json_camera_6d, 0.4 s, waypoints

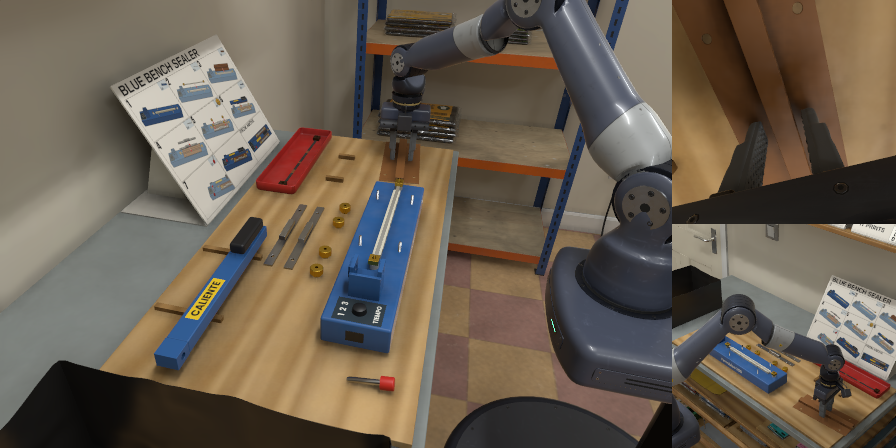R 158 -168 1222, -2 84 54, 99 10 -12, 32. Base. Camera 1408, 2 -84 -54
{"arm": {"position": [0.158, -0.168, 1.222], "rotation": [0.154, -0.527, 0.836, 0.988, 0.097, -0.121], "gripper": 0.032}, "base": [0.000, 0.000, 0.000]}

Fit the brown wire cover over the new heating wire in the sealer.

{"arm": {"position": [0.159, -0.166, 1.222], "rotation": [0.154, -0.528, 0.835, 0.988, 0.098, -0.120], "gripper": 0.009}, "base": [0.000, 0.000, 0.000]}
